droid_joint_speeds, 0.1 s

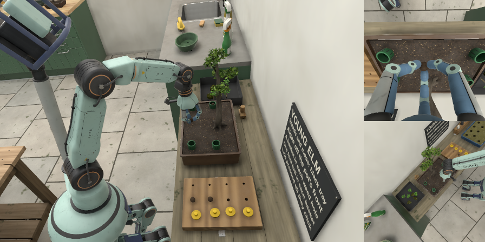R joints -8 11 96 -4 60 -19, 467 54 158, 4 -3 -100, 88 48 2, 15, tips 0 -17 146, 13 7 146, -13 8 146. Torso joints 160. Base. Camera 118 -694 911, 28 68 -68, 87 -47 -12

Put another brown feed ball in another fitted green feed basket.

[-0.41, 0.51, -0.82, -0.02, 0.39, 0.40, 1.00, 0.000, 0.000, 0.000, 0.000, 0.000, 0.000, 0.000, 0.000, 0.000, 0.000, 0.000, 0.000, 0.00]
